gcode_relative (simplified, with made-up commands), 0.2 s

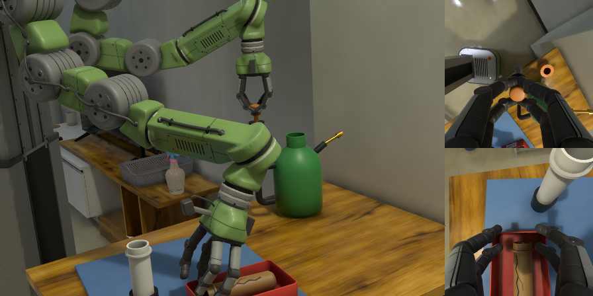R 456 -445 71, -39 -25 -89, -56 83 1, 55, tips 18 -36 147, 18 35 147, -18 37 146, -18 -37 146. L 486 190 240, 0 0 -100, 100 7 0, 0, tips 19 2 146, 18 -7 146, -18 -7 144, -18 3 144. Base. Camera 692 -1362 580, -19 94 -27, 98 17 -8

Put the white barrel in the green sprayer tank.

T1 G91 G1 X1.4 Y0.8 Z43.1 A2.6 B-4.4 C-0.1 S55.5
T1 M100 (middle) 0.0 -1.2 0.0
T1 M100 (ring) 0.0 1.0 0.4
